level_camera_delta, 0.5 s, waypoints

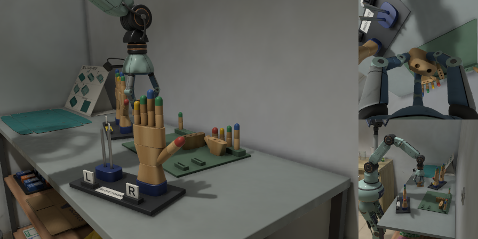R -127 170 978, -1 100 -2, 42 2 91, 41, tips 0 -27 145, 25 13 146, -26 14 146. Base. Camera 372, -1 22 97, 100 3 0

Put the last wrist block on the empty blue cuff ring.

R480496463498456504485t500503499i488497497m513497496 B500500500
